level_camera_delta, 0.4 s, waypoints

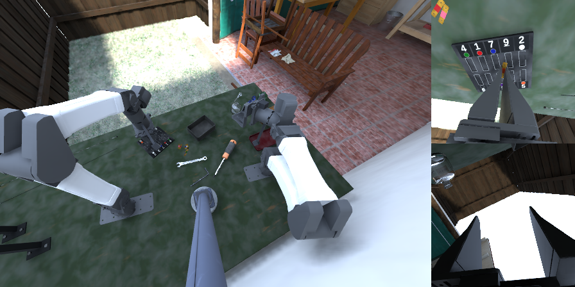R 105 492 428, -71 22 67, -71 -20 -68, 75. L -282 572 335, -7 99 11, -88 0 -48, 5. Camera 1478, 0 87 50, 100 0 0

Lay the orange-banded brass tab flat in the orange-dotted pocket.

R500500500 L440516512496461497496
